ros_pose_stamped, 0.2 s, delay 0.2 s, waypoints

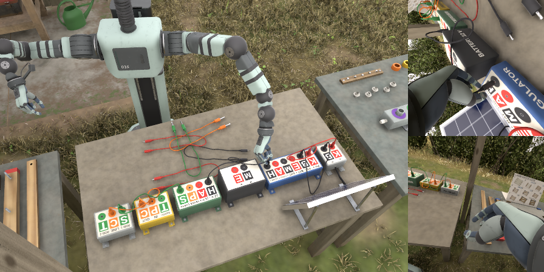R 350 -367 255, 5 53 -85, 99 -10 0, 14, tips 12 21 104, 13 58 105, 6 36 62, -8 34 55. L 556 564 102, 47 52 -71, -56 80 22, 6, tips 13 -26 104, 13 -52 106, 5 -36 63, -9 -34 56. Base. Camera 1229 255 1238, -58 3 -81, 6 100 0
right_pose: {position: {x: 0.3500, y: -0.3674, z: 0.2552}, orientation: {x: -0.714, y: -0.644, z: -0.203, w: 0.185}}
right_gripper: {position: 0.0139}
right_thumb: {thumb_x: 0.0124, thumb_y: 0.0207, thumb_z: 0.1043}
right_index: {index_x: 0.0126, index_y: 0.0582, index_z: 0.1050}
right_middle: {middle_x: 0.0055, middle_y: 0.0363, middle_z: 0.0620}
right_ring: {ring_x: -0.0081, ring_y: 0.0342, ring_z: 0.0553}
left_pose: {position: {x: 0.5563, y: 0.5636, z: 0.1016}, orientation: {x: -0.237, y: 0.895, z: 0.205, w: 0.318}}
left_gripper: {position: 0.0055}
left_thumb: {thumb_x: 0.0125, thumb_y: -0.0261, thumb_z: 0.1041}
left_index: {index_x: 0.0130, index_y: -0.0523, index_z: 0.1056}
left_middle: {middle_x: 0.0054, middle_y: -0.0361, middle_z: 0.0626}
left_ring: {ring_x: -0.0085, ring_y: -0.0339, ring_z: 0.0558}
base: {forward: 0.0000, left: 0.0000, turn_left: 0.000}

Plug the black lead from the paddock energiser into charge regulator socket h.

right_pose: {position: {x: 0.3498, y: -0.3672, z: 0.2555}, orientation: {x: -0.714, y: -0.644, z: -0.204, w: 0.185}}
right_gripper: {position: 0.0150}
right_thumb: {thumb_x: 0.0123, thumb_y: 0.0206, thumb_z: 0.1043}
right_index: {index_x: 0.0126, index_y: 0.0582, index_z: 0.1051}
right_middle: {middle_x: 0.0055, middle_y: 0.0364, middle_z: 0.0623}
right_ring: {ring_x: -0.0081, ring_y: 0.0342, ring_z: 0.0554}
left_pose: {position: {x: 0.5571, y: 0.5637, z: 0.1010}, orientation: {x: -0.237, y: 0.895, z: 0.205, w: 0.318}}
left_gripper: {position: 0.0005}
left_thumb: {thumb_x: 0.0126, thumb_y: -0.0306, thumb_z: 0.1043}
left_index: {index_x: 0.0135, index_y: -0.0421, index_z: 0.1051}
left_middle: {middle_x: 0.0054, middle_y: -0.0361, middle_z: 0.0629}
left_ring: {ring_x: -0.0086, ring_y: -0.0339, ring_z: 0.0560}
base: {forward: -0.0002, left: 0.0001, turn_left: 0.000}
